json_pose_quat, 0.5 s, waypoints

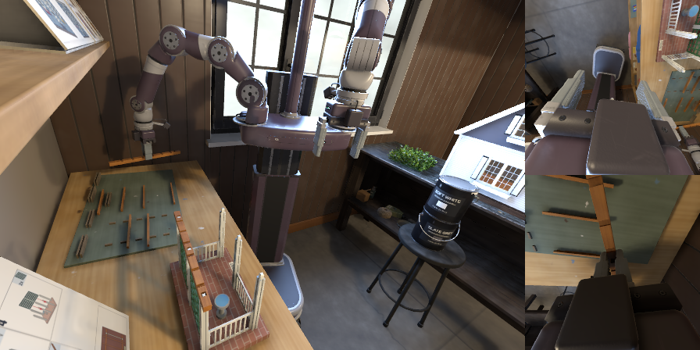R -44 -608 1001, -1 -1 -100, -83 -56 1, 14. L 413 0 1244, 0 0 -100, 0 -100 0, 94. Base. Camera 947 -291 1448, -87 17 -46, 14 98 11
{"right": {"position": [-0.044, -0.608, 1.001], "rotation": [0.007, 0.885, -0.466, -0.001], "gripper": 0.014}, "left": {"position": [0.413, 0.000, 1.244], "rotation": [0.001, -1.000, 0.000, 0.000], "gripper": 0.094}, "base": [0.000, 0.000, 0.000]}

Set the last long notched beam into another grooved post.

{"right": {"position": [0.081, -0.527, 1.092], "rotation": [0.000, 0.951, -0.308, -0.002], "gripper": 0.000}, "left": {"rotation": [0.001, -1.000, 0.000, 0.001]}}
